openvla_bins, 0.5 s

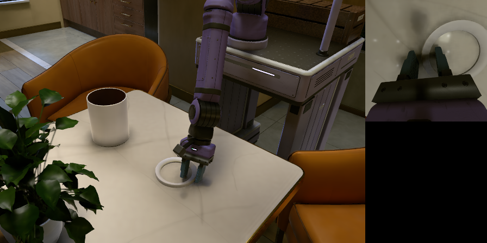R 27 158 892, -19 96 21, -91 -25 33, 36. Camera 1378, 4 -85 -53

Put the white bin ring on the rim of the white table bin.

128 129 128 128 128 128 1
